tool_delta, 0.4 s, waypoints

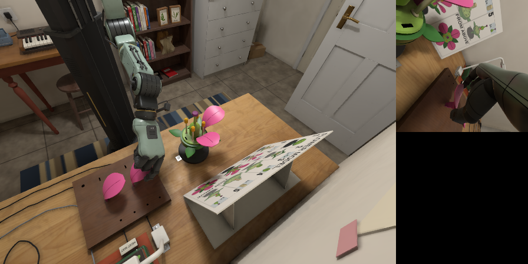R -162 540 281, -45 84 -30, 55 0 -84, 45, tips 20 12 149, 19 98 150, 8 53 77, -13 50 69. Base. Camera 1470, 3 78 63, 100 -4 0

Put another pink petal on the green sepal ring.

R497475446488500479486t501511499i501489499m500501499r500502498 B500500500
